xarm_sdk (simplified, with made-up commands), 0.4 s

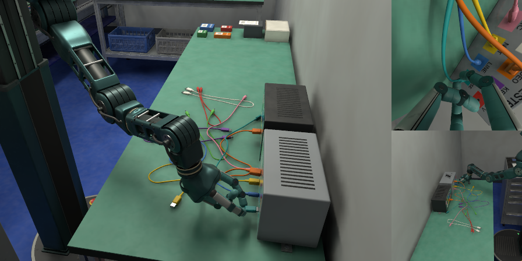R 658 -332 893, 78 0 -63, 63 0 78, 23, tips 0 30 106, 13 8 154, -13 7 153. Base. Camera 660 -893 1488, -15 82 -56, 98 18 -1
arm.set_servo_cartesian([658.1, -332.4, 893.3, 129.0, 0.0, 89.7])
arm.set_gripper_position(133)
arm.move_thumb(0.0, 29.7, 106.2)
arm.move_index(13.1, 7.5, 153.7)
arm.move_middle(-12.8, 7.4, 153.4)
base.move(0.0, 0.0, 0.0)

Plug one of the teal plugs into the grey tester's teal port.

arm.set_servo_cartesian([658.5, -332.5, 893.1, 129.0, 0.0, 89.7])
arm.set_gripper_position(34)
arm.move_thumb(0.0, 29.6, 106.3)
arm.move_index(1.3, 0.5, 147.6)
arm.move_middle(-2.7, 1.8, 148.8)
